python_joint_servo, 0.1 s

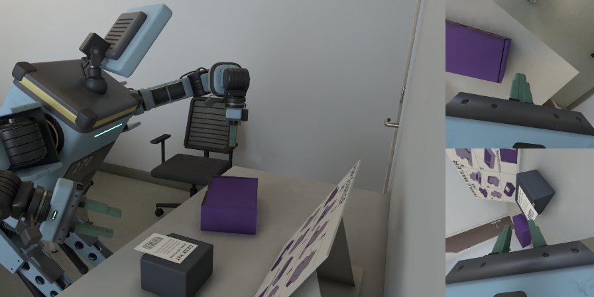R joints 139 125 -102 140 -70 33 63, 390 -394 145, 80 46 -39, -34 -19 -92, 36. L joints 142 32 -91 91 106 -98 68, 540 155 177, 0 0 -100, -13 99 0, 0. Torso joints 309. Base. Camera 733 -1002 510, -18 94 -29, 98 20 4
right.servo_j([2.422, 2.178, -1.788, 2.435, -1.226, 0.575, 1.093])
right.gripper.move(0.036)
left.servo_j([2.470, 0.559, -1.596, 1.589, 1.848, -1.708, 1.181])
left.gripper.move(0.000)
torso.move(0.309)
base.move(0.000, 0.000, 0.000)

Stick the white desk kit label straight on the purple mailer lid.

right.servo_j([2.526, 2.229, -2.104, 2.458, -1.171, 0.349, 0.827])
right.gripper.move(0.032)
